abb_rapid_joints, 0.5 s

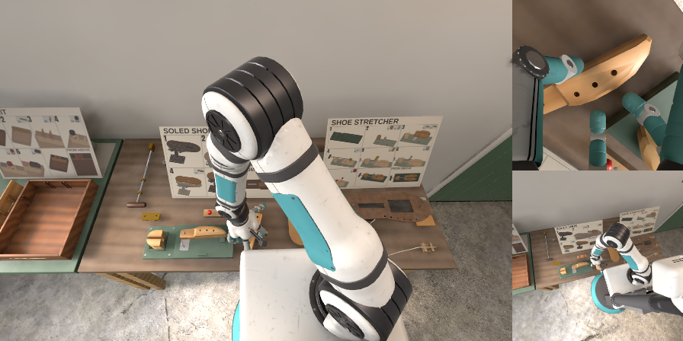R joints -45 40 133 -20 16 -13, 293 203 53, -4 -17 -98, 21 96 -18, 53, tips 0 -35 147, 111 -36 131, 20 28 146, -20 28 147, -113 -36 130. Torso joints 745. Base. Camera 11 187 917, 54 -2 -84, -3 -100 0
MoveAbsJ [-45.3,39.9,133.2,-19.6,16.4,-13.4], vmax, fine, tool0;
g_MoveTo 53.5;
Set_thumb [0.0,-34.9,146.8];
Set_index [111.2,-36.1,130.7];
Set_middle [20.5,28.1,146.4];
Set_ring [-20.2,28.0,147.0];
Set_little [-112.5,-36.4,129.5];
Set_torso [744.6];
Set_base [0.0,0.0,0.0];

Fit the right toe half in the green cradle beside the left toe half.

MoveAbsJ [-45.4,45.6,130.9,-24.7,13.0,-8.1], vmax, fine, tool0;
g_MoveTo 53.7;
Set_thumb [0.0,-34.8,146.9];
Set_index [113.3,-36.7,128.6];
Set_middle [20.6,28.2,146.3];
Set_ring [-20.2,27.3,146.9];
Set_little [-112.5,-36.5,129.5];
Set_base [-0.1,0.1,0.0];
